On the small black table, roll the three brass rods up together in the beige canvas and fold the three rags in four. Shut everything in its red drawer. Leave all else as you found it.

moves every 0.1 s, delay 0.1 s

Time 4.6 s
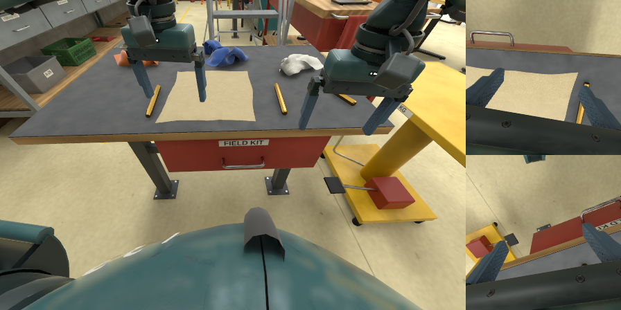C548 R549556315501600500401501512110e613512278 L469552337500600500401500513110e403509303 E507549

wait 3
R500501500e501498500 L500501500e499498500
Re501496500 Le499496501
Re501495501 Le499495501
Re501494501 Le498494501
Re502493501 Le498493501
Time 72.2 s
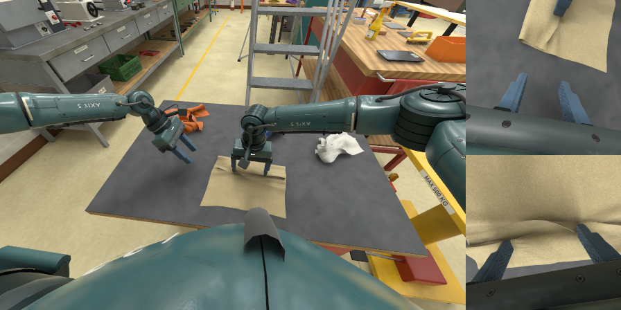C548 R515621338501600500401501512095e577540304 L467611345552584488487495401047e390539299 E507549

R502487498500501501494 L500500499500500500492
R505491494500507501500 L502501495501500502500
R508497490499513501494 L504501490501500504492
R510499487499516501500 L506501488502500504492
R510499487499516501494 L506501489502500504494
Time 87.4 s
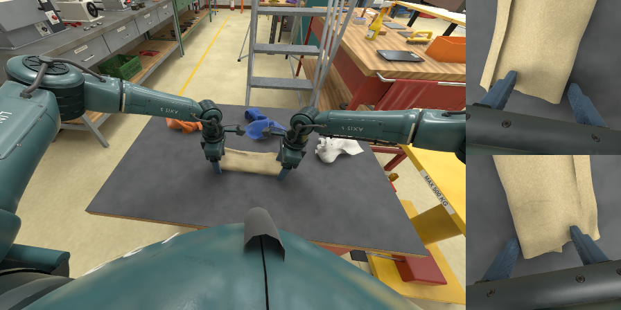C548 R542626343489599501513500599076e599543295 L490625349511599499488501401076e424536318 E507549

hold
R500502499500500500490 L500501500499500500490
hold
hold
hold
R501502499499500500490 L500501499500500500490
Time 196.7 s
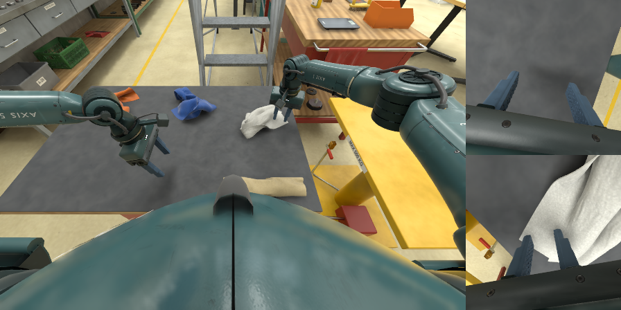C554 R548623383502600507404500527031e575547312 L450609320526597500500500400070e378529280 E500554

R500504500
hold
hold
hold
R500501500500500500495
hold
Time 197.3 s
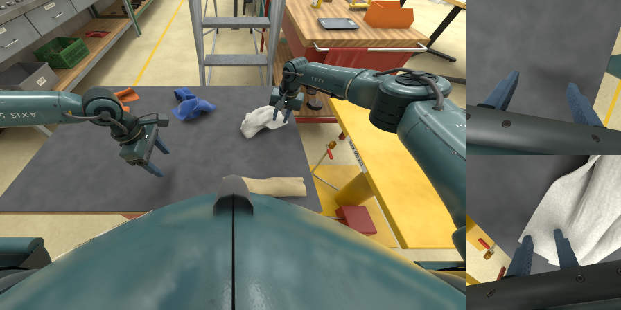C554 R549624383502600507404500527031e574548312 L450609320526597500500500400070e378529280 E500554

hold
hold
R500501500500500500495
hold
hold
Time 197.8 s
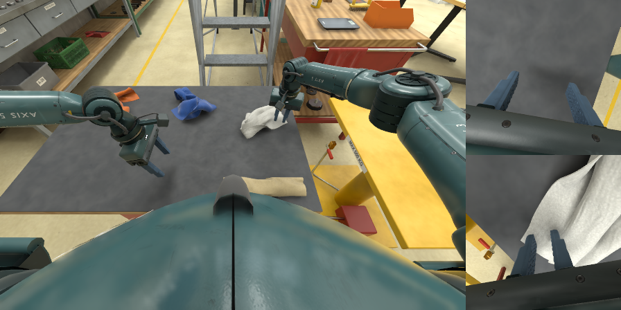C554 R549624383502600507404500527022e574548312 L450609320526597500500500400070e378529280 E500554

hold
R499501500500500500496
hold
hold
hold
R500501500500500500495
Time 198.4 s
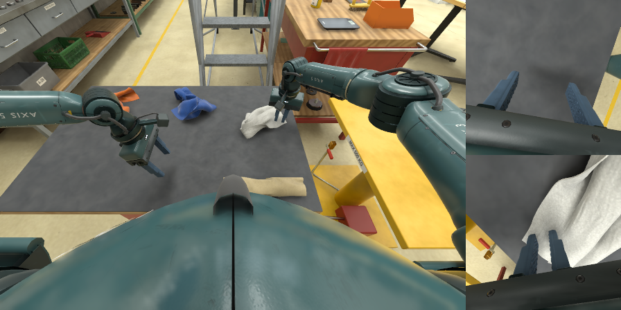C554 R548624383502600507404500527018e574548312 L450609320526597500500500400070e378529280 E500554

hold
hold
hold
R500502500500500500494
R500502500500500500494
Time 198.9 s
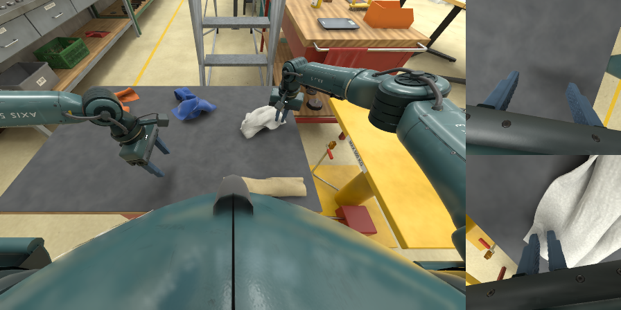C554 R548624383502600507404500527004e574548312 L450609320526597500500500400070e378529280 E500554

R500501500500500501495
hold
hold
hold
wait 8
R498489499501502499500 L497494503500500496500
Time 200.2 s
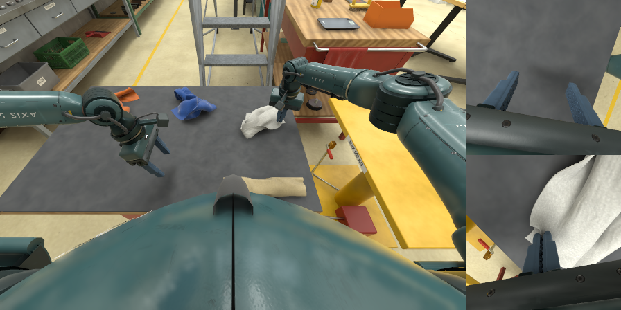C554 R548624383502600507404500527002e574548312 L450609320526597500500500400070e378529280 E500554

R495477498501504499500 L494489506500500492500
R493470497502505499500 L492486507500500491500
R493470496502505500500e510477499 L493486507500500491500
R492470494502507502500 L493487507500500491500
R491470493502510505500 L493487506500500491500
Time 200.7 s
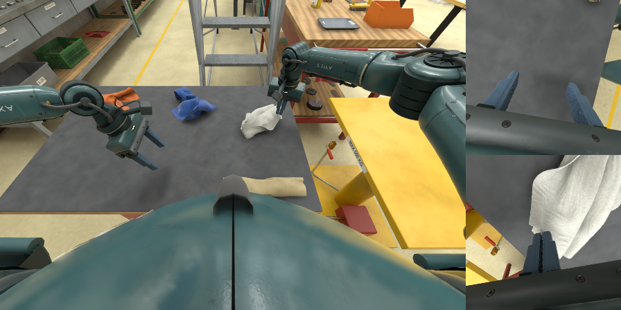C554 R545610381502599511407498536002e580538312 L446603324541591500500500400070e374531272 E500554

R490470492502510507500 L493487507500500491500
R490469491502510507500 L494487507500500490500
R490469491502511506500 L493487507500500491500
R489469491502511507500 L493487506500500491497
R489470492503511507500 L498489506500500491500
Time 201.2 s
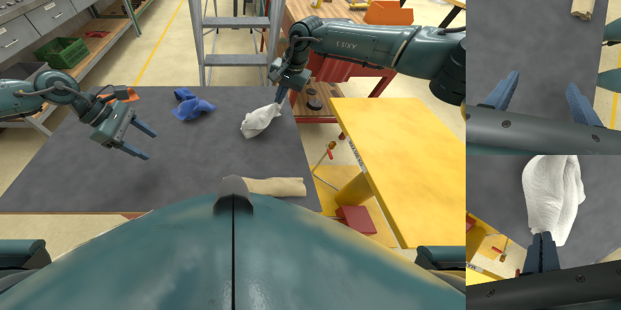C554 R540595377494599515416487552002e587531309 L443596327555584500500500400070e371532267 E500554

R490470492503511507500 L502491507500500490500
R490470492502510506500 L504492507500500491500
R489469491502510506500 L505492506500500491497
R489470491502510507500 L505492506500500491500
R489469491502511507500 L504492506500500490500
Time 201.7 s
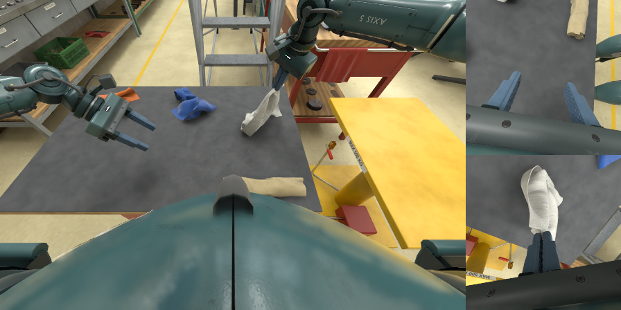C554 R533576371485596523432473568002e594522305 L444591331570572500500500400064e371534266 E500554

R491472490499510508500 L504492506500500490500
R491473488496509509500 L504492506500500491497
R492474487494509509500 L505492506500500491500
R491474487494509509500 L504492507500500490500
R491475487494509509500e503490495 L504492506500500490500
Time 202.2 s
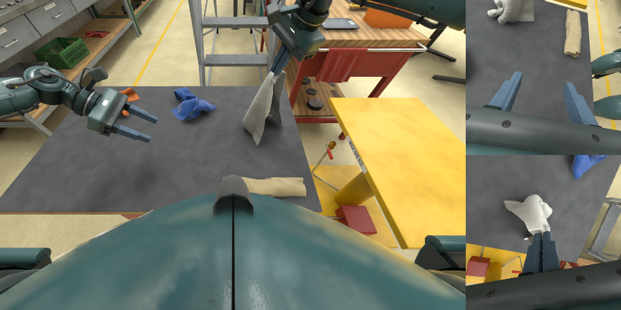C554 R528562365474594521450468581002e597518302 L446586334582558500500500400061e372536268 E500554

R491474487494509509500 L504491506500500491496e501500504
R492474487494509509500 L505492506500500491500
R492474487494508509500 L505491507500500490500
R491475487494509509500 L504493506500500490500
R491474487494509509500 L504492506501500491496
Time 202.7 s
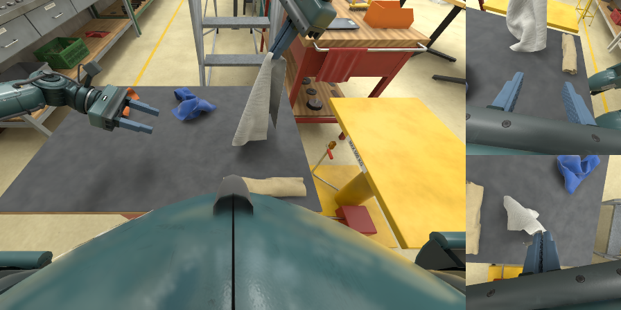C554 R524549359462591517468470590002e598514300 L449582337590543500500500400057e372537270 E500554

R492474487494509509500 L504492506500500491500
R492475488494509510500 L505491506500500491500
R491474488494509510500 L504492506500500491500
R491474487494509509500 L504492506500500490497
R491475487494508509500 L504492506500499490500
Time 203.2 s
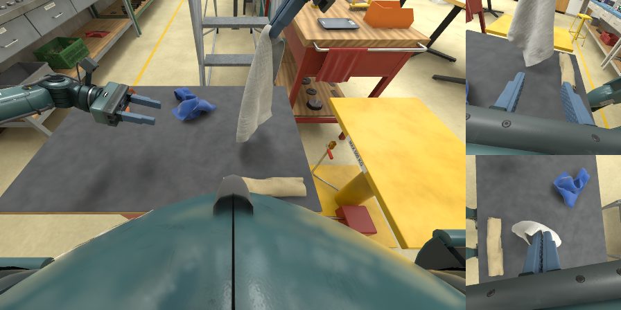C554 R519533351448584515491478597002e601510297 L451577341597525500500500400050e374541273 E500554

R492476488494508508500 L504493506500499491500
R495485492496505505500 L503495504500500495500
hold
R500500500
hold
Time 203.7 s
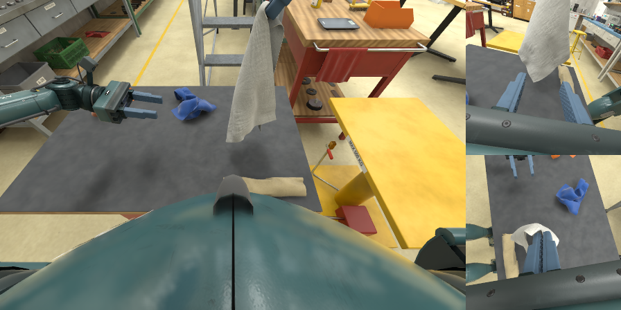C554 R517527348443581514500483599002e602509295 L452575343598517500500500400050e375543275 E500554

hold
hold
hold
hold
hold
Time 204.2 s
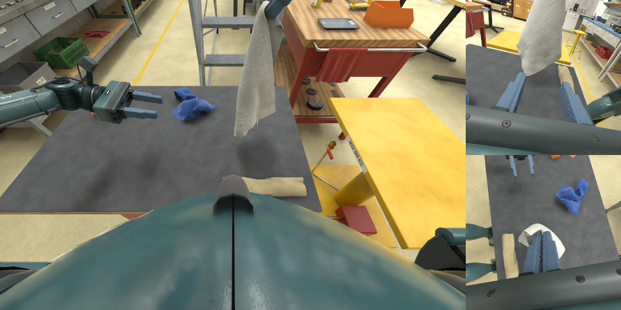C554 R517527348443581514499483599002e602509295 L452575343598517500500500400050e375543275 E500554

hold
hold
hold
hold
hold
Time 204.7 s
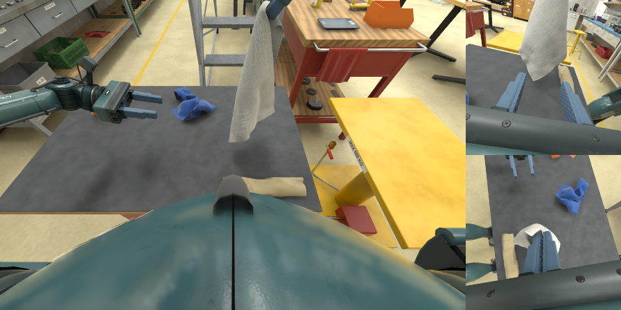C554 R517527348443581514499483599002e602509295 L452575343598517500500500400050e375543275 E500554

hold
hold
hold
hold
hold
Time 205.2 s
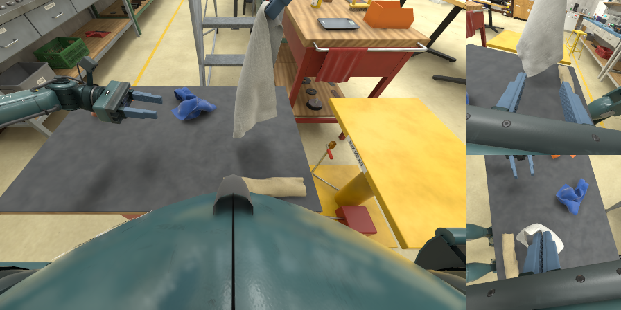C554 R517527348443581514499483599002e602509295 L452575343598517500500500400050e375543275 E500554

hold
hold
hold
hold
hold
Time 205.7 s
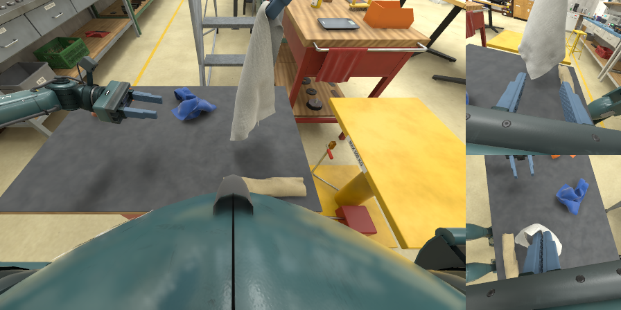C554 R517527348443581514499483599002e602509295 L452575343598517500500500400050e375543275 E500554

hold
hold
hold
hold
hold
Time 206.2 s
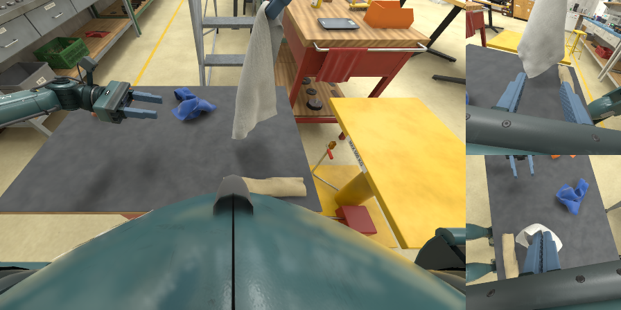C554 R517527348443581514499483599002e602509295 L452575343598517500500500400050e375543275 E500554

hold
hold
hold
hold
hold
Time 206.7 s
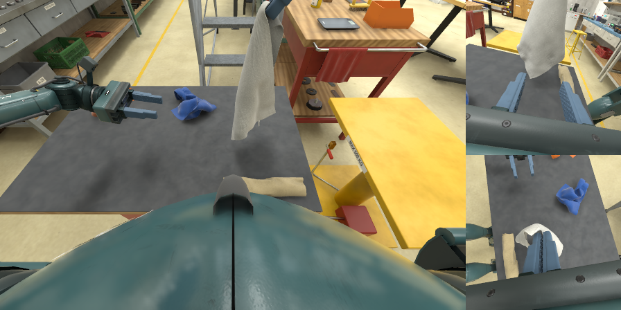C554 R517527348443581514499483599002e602509295 L452575343598517500500500400050e375543275 E500554

hold
hold
hold
hold
hold
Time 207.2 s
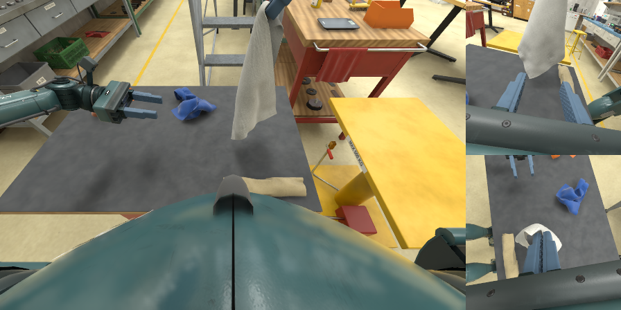C554 R517527348443581514499483599002e602509295 L452575343598517500500500400050e375543275 E500554

B500502500
B500506500
B500511500
B500516500
B500521500
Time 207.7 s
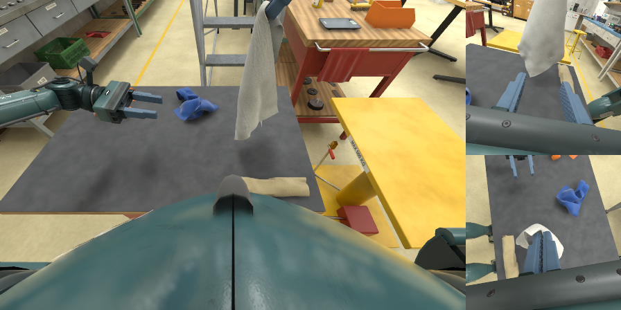C554 R517527348443581514499483599002e602509295 L452575343598518500500500400050e375543274 E500554

B500526499
B501530499
B501532500
B500535500
B500536499
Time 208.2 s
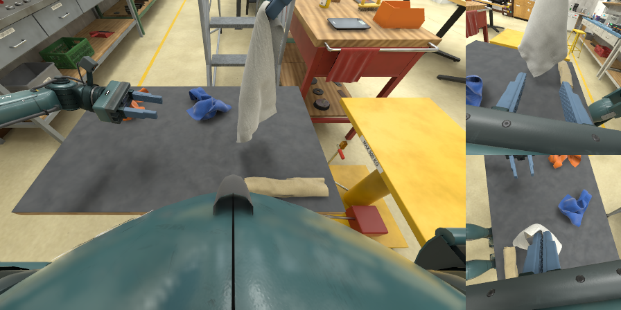C554 R517527348443581514499483599002e602509295 L452575343598518500500500400050e375543274 E500554

B500536499
B501536500
B501535500
B500532499
B500529499
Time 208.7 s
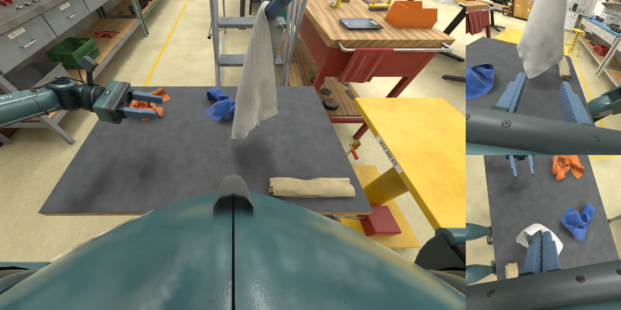C554 R517527348443581514499483599002e604509295 L452575343598517500500500400050e377543274 E500554

B500525500
B500521500
B500516500
R501500500 B500511500
B500505500
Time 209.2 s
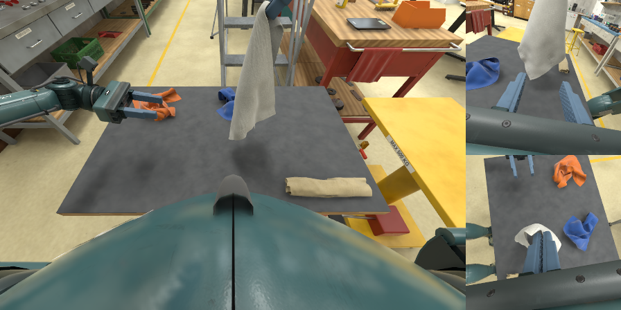C554 R517527348443581514499483599002e603509295 L452575343598517500500500400050e376543275 E500554

hold
hold
hold
hold
hold
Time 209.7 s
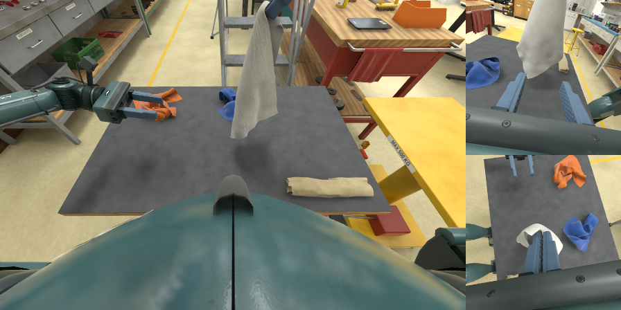C554 R517527348443581514499483599002e602509295 L452575343598517500500500400050e375543274 E500554

hold
hold
hold
hold
R501500501497506498500
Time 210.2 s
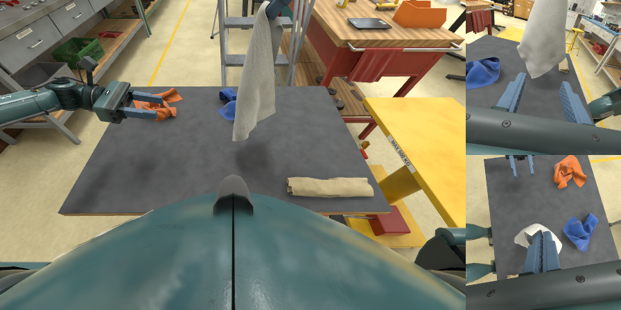C554 R517527348443581514499483599002e602509295 L452575343598517500500500400050e375543275 E500554

R501500502493512495500
R501500502492514494500
R501500503492514493500
R502500503492515493500
R501500502492514494500
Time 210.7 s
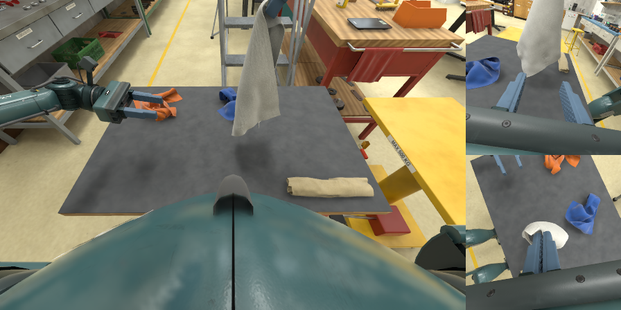C554 R517527349454588515520494598002e598504296 L452575343598517500500500400050e375543275 E500554

R501500502492514494500
R502500503492514494500
R501500503493514494500
R501500502492514494500
R501500502492514494500
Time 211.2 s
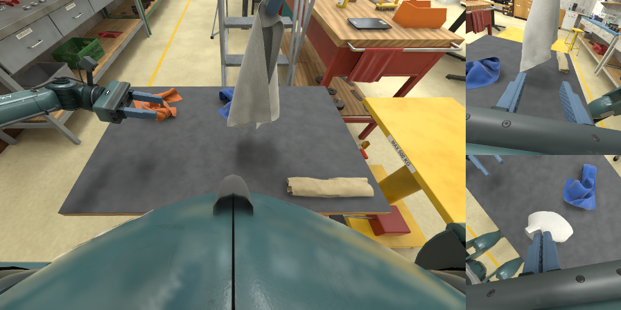C554 R518527350470595511548505588002e589498298 L452575343598517500500500400050e375543275 E500554

R502500503492514494500
R502500503492514494500
R501500502492514494500
R501501502492514494500
R501500502493513494500
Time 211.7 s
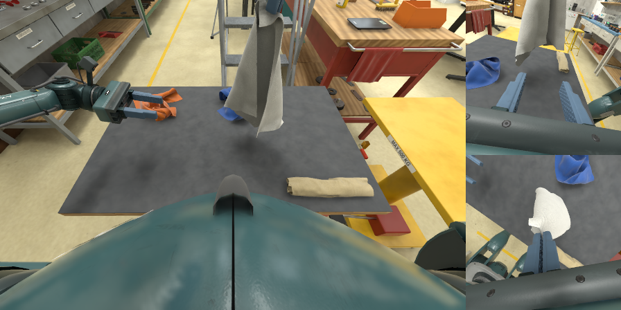C554 R519527352483598503570511570002e580495300 L452575343598517500500500400050e375543275 E500554

R501500502496508496500
hold
hold
hold
hold
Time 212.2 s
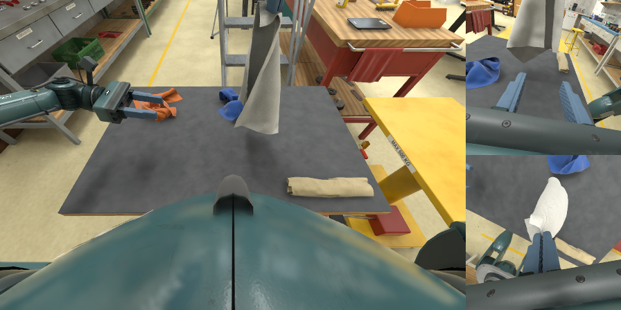C554 R519527352486599500575510565002e577494300 L452575343598517500500500400050e375543275 E500554

hold
hold
hold
hold
hold
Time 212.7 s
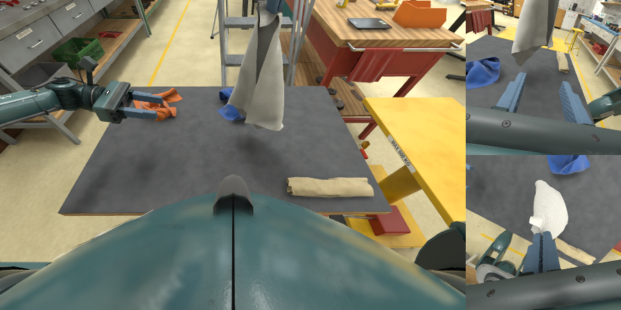C554 R519527352486599500575510565002e577494300 L452575343598517500500500400050e375543274 E500554

hold
hold
hold
hold
hold
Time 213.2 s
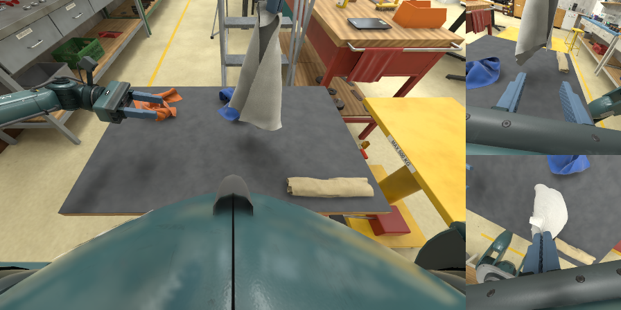C554 R519527352486599500575510565002e577494300 L452575343598517500500500400050e375543274 E500554

hold
hold
hold
hold
hold
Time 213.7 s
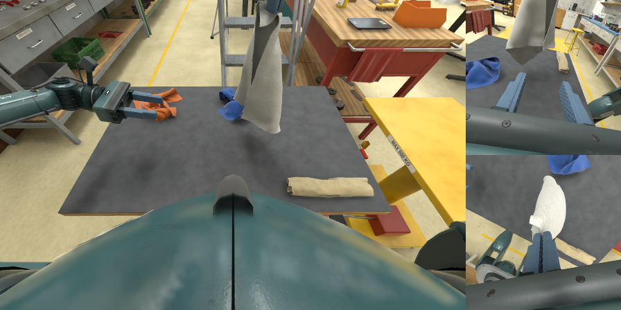C554 R519527352486599500575510565002e577494300 L452575343598517500500500400050e375543274 E500554

hold
hold
hold
hold
hold
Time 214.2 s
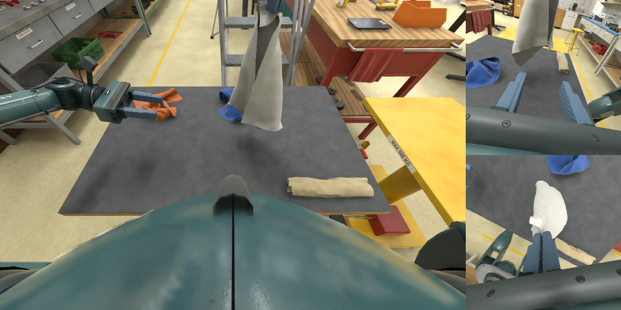C554 R519527352486599500575510565002e577494300 L452575343598517500500500400050e375543274 E500554

hold
hold
hold
hold
hold
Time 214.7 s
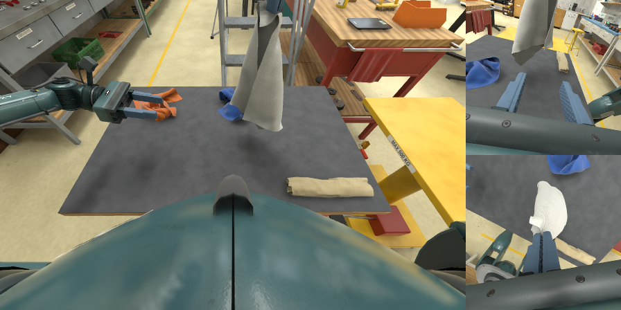C554 R519527352486599500575510565002e577494300 L452575343598517500500500400050e375543274 E500554

hold
hold
hold
hold
hold
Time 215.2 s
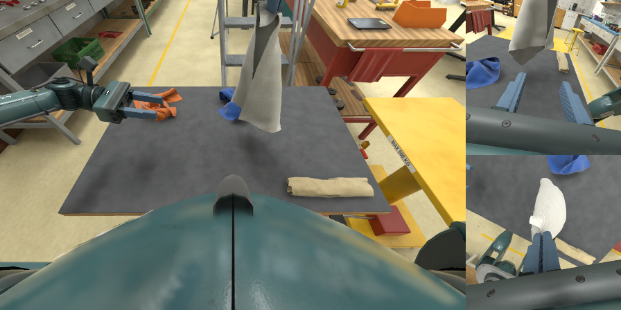C554 R519527352486599500575510565002e577494300 L452575343598517500500500400050e375543274 E500554

hold
hold
hold
hold
hold
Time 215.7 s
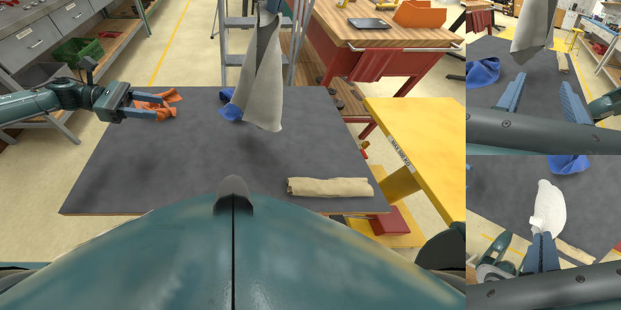C554 R519527352486599500575510565002e577494300 L452575343598517500500500400050e375543274 E500554

hold
hold
L516502498500500498500
L532503496500500496500
L539504495500500495500
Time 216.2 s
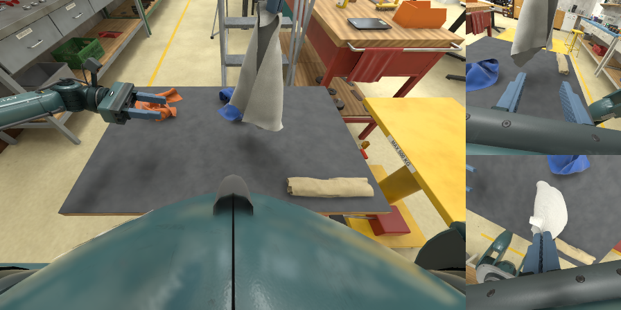C554 R519527352486599500575510565002e577494300 L459575342599515500500500400050e376544276 E500554

L538504495500500496500
L537504495500500496500
L538504495500500495500e510510512
L538503496500500495500e512509514
L537504496501500496500e513511514
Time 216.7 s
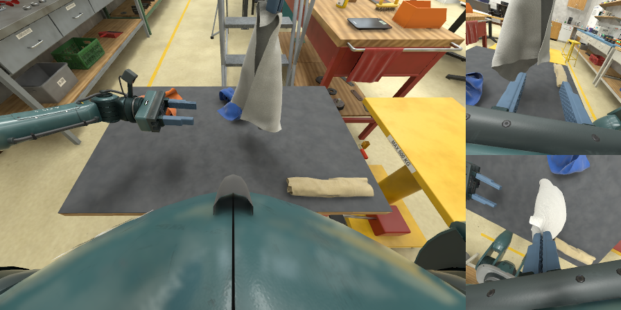C554 R519527352486599500575510565002e577494300 L479577339600506500500500400050e382550283 E500554

L538504495501499496500e514514513
L535503495500499495500e514514512
L522501497e510509508
hold
L500500500
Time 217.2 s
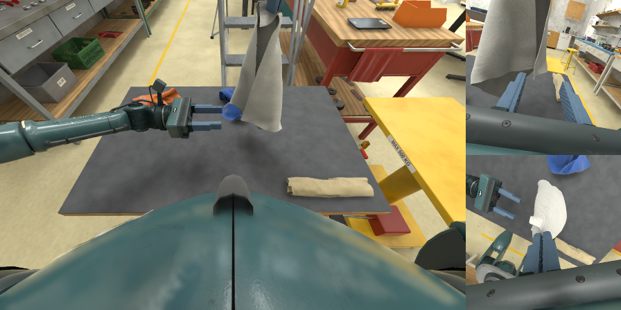C554 R519527352486599500575510565002e577494300 L493578338600500501501500400050e387555287 E500554

L499501500
hold
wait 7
L509502502500500500495
L517503504
L521504505500500500492
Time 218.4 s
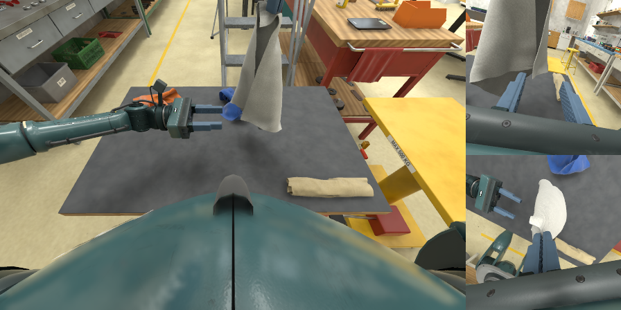C554 R519527352486599500575510565002e577494301 L495579338600500501501500400049e388555288 E500554

L520504506500500500493
L518502504
L517501501
L516501500
L516501500
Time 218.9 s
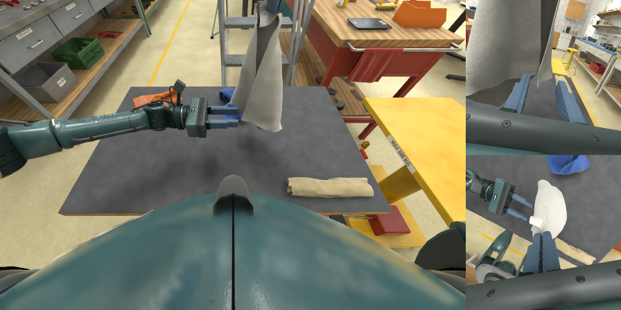C554 R519527352486599500575510565002e577494300 L505580340600500501501500400038e395559293 E500554

L516500500
L515500500500500500497
L509500500
L503500500
L500500500
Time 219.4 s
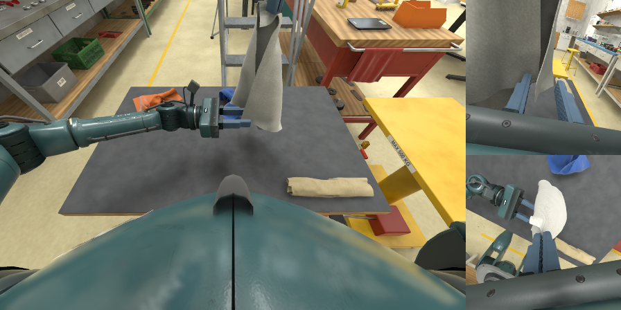C554 R519527352486599500575510565002e577494300 L512581340600500501501500400035e399560296 E500554

L500500500500500500492
hold
L500500500500500500492
hold
L500500500500500500492
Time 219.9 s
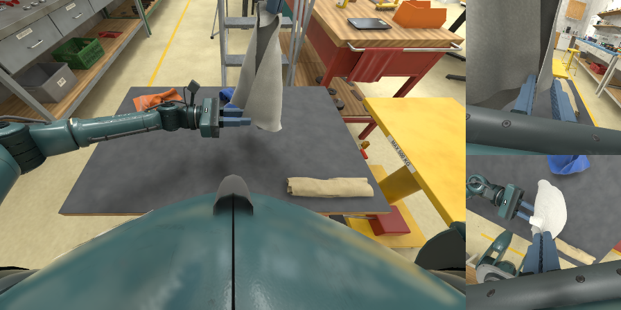C554 R519527352486599500575510565002e577494300 L513581340600500501501500400019e399561296 E500554

hold
L500500500500500500495
hold
L500500500500500500497
hold
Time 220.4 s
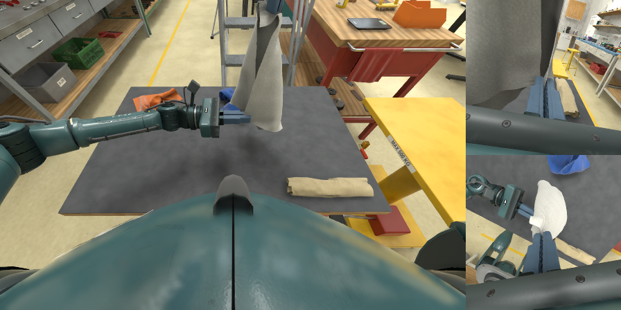C554 R519527352486599500575510565002e577494300 L513581340600500501501500400003e399561296 E500554

hold
hold
hold
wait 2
R500501499499503501500 L496500497500500502500
R500502498499506501500 L493499495500500504500
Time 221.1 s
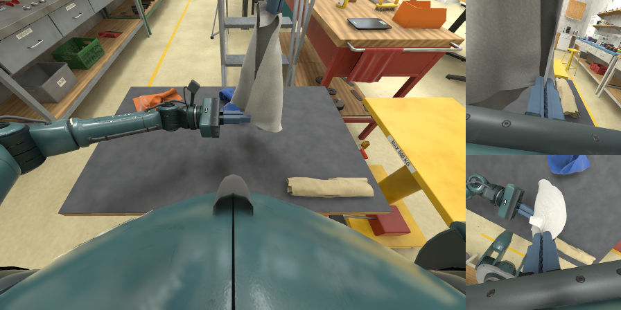C554 R519527352486599500576511565002e577494300 L512581340600500501501500400002e399560296 E500554

R501502497499508501500 L490498494500500505500
R501502496498509501500 L489498494500500506500
R501503496498510501500 L487498494500500506500e488480497
R501504496498510501500e505497495 L486498494500500507500
R502504496498511501500 L484497495500500508500
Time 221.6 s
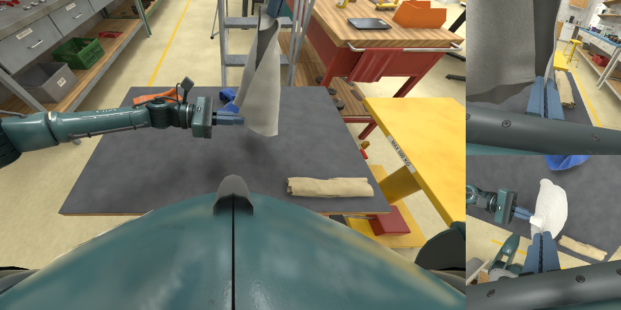C554 R520528351484599500584514553002e579494300 L507580337600509501501500400002e394553295 E500554

R502504495498512501500 L483496497500500508500
R502504495498513502500 L483496498500500508500
R501504495497514502500 L482495499500500509500
R501504495497514502500 L482494501500500510500
R501505495497515502500 L482494502500500510500
